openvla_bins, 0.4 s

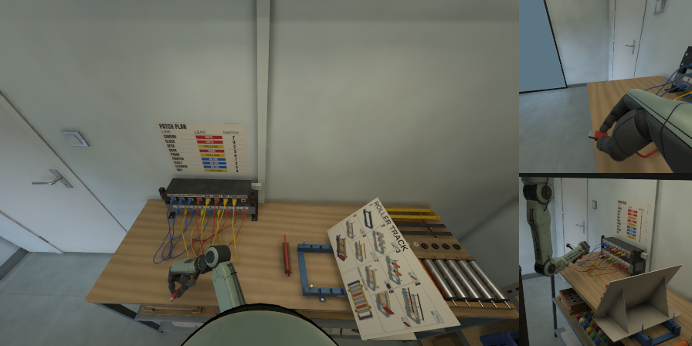R -329 466 713, -30 94 18, -85 -35 39, 1, tips 18 41 148, 23 69 150, 8 54 76, -14 51 67. Base. Head 0 41. Camera 902, 0 -75 -66

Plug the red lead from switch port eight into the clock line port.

128 121 131 128 142 141 0 128 121 131 127 135 132 128 128 128 128 128 128 128 128 128 128 128
